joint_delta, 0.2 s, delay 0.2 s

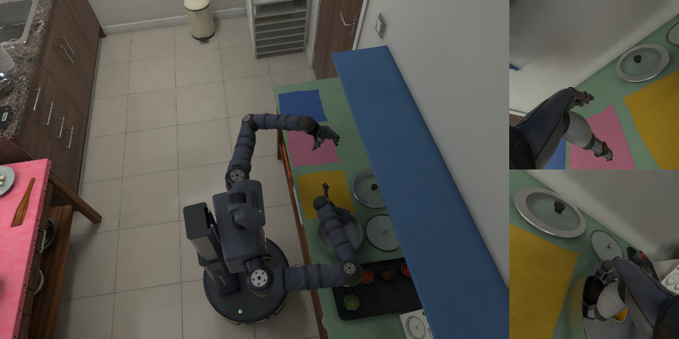R joints 98 14 -98 108 61 -97 114, 499 1 822, 0 0 -100, 94 -34 0, 38, tips 16 10 125, 15 80 125, 6 45 63, -11 43 56, -22 42 51. L joints 85 69 -59 110 74 -86 38, 530 340 953, 0 0 -100, -100 0 0, 96, tips 15 12 123, 21 -106 124, 4 -106 125, -13 -107 122, -28 -104 102. Torso joints 518. Base. Camera 52 -527 2378, 7 50 -86, 97 -23 -6

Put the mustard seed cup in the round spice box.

R500500500499500500500506t500495500i500505500m500500500r501499500l500500500
